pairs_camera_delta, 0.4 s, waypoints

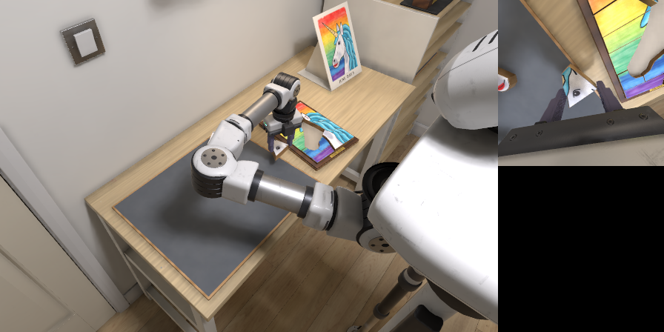R 102 -69 1093, 0 67 74, 91 -30 27, 58. Base. Camera 842, 0 -67 -74

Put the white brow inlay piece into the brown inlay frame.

position x=+94 y=-79 z=+75 rotation rx=+0.0 ry=+5.9 rz=+6.5 grip=-10 | base forward=+0 left=+0 turn_left=+0.0
